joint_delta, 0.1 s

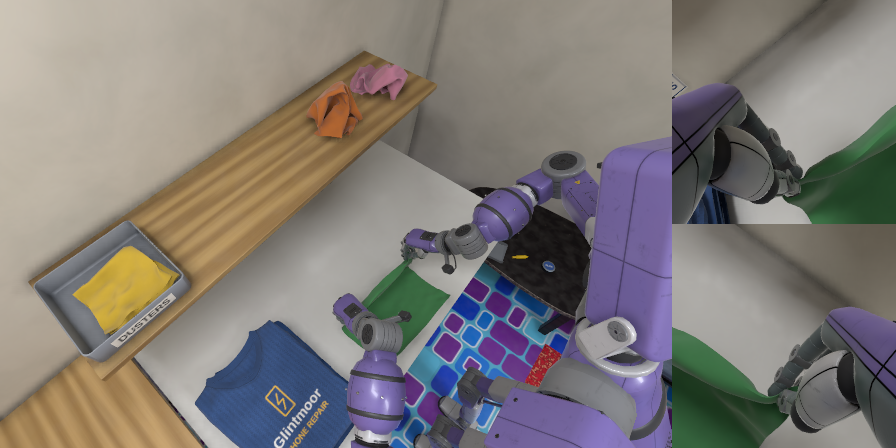R joints 99 55 -104 127 23 -66 91, 463 -139 886, 8 6 -99, 100 2 8, 0, tips 12 51 119, 22 56 126, 2 55 125, -12 50 122. L joints 55 43 -48 121 24 -73 48, 485 113 886, 8 -7 -99, -98 20 -9, 0, tips 15 -41 125, 22 -51 126, 5 -50 125, -13 -47 122. Torso joints 451. Base. Camera 304 392 1826, 36 -42 -83, -76 -65 0

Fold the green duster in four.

R510512481538482487515500t508528482i498475488m502488494r500500500 L482522505539497501511500t507455472i495528485m500513493r500500500 T499
